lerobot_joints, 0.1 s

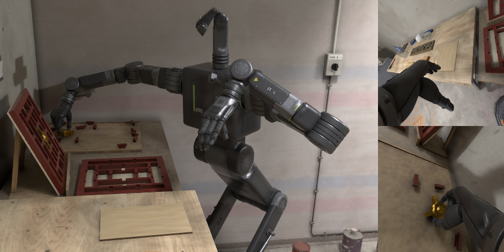R joints 103 99 -112 67 127 -59 -67, 322 -674 880, 0 0 -100, 93 36 0, 28, tips 15 17 124, 15 76 125, 6 44 68, -9 40 60, -21 40 54. L joints 77 69 -38 142 80 -104 63, 337 253 1082, 0 0 -100, -100 0 0, 96, tips 15 12 123, 21 -106 124, 4 -106 125, -13 -107 122, -28 -104 102. Torso joints 274. Base. Camera 1240 1021 1497, -69 -66 -30, -70 72 2
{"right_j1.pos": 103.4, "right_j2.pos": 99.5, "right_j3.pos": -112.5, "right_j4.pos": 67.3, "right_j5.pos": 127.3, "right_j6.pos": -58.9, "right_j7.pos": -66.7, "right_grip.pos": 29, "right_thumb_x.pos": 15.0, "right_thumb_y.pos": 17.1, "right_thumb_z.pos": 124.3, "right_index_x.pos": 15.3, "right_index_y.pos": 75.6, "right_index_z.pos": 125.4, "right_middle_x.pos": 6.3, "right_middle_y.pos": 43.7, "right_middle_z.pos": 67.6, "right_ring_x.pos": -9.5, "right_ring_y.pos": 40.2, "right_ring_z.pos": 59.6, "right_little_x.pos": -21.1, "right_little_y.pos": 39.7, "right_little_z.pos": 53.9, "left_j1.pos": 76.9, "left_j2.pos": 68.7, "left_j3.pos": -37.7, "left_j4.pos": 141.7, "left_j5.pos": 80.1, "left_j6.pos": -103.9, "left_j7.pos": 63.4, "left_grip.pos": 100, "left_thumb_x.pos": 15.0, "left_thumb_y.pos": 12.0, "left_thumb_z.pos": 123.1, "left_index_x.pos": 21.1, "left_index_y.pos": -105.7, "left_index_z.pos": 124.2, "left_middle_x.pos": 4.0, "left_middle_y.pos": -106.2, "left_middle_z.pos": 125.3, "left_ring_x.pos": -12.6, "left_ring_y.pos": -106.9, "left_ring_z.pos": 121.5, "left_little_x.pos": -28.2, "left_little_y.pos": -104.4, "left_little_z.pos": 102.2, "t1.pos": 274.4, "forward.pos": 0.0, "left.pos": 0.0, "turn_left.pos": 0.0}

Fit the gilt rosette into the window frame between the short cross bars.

{"right_j1.pos": 103.7, "right_j2.pos": 100.8, "right_j3.pos": -107.4, "right_j4.pos": 70.5, "right_j5.pos": 123.0, "right_j6.pos": -62.5, "right_j7.pos": -63.1, "right_grip.pos": 13, "right_thumb_x.pos": 17.0, "right_thumb_y.pos": 39.0, "right_thumb_z.pos": 120.1, "right_index_x.pos": 17.7, "right_index_y.pos": 53.9, "right_index_z.pos": 120.2, "right_middle_x.pos": 6.3, "right_middle_y.pos": 43.7, "right_middle_z.pos": 65.3, "right_ring_x.pos": -9.5, "right_ring_y.pos": 40.2, "right_ring_z.pos": 57.5, "right_little_x.pos": -21.0, "right_little_y.pos": 40.6, "right_little_z.pos": 52.5, "left_j1.pos": 76.8, "left_j2.pos": 68.8, "left_j3.pos": -37.6, "left_j4.pos": 141.7, "left_j5.pos": 80.1, "left_j6.pos": -103.8, "left_j7.pos": 63.4, "left_grip.pos": 100, "left_thumb_x.pos": 15.0, "left_thumb_y.pos": 11.9, "left_thumb_z.pos": 123.1, "left_index_x.pos": 21.1, "left_index_y.pos": -105.6, "left_index_z.pos": 124.2, "left_middle_x.pos": 4.0, "left_middle_y.pos": -106.2, "left_middle_z.pos": 125.3, "left_ring_x.pos": -12.6, "left_ring_y.pos": -106.9, "left_ring_z.pos": 121.5, "left_little_x.pos": -28.2, "left_little_y.pos": -104.3, "left_little_z.pos": 102.2, "t1.pos": 274.5, "forward.pos": 0.1, "left.pos": 0.0, "turn_left.pos": 0.0}
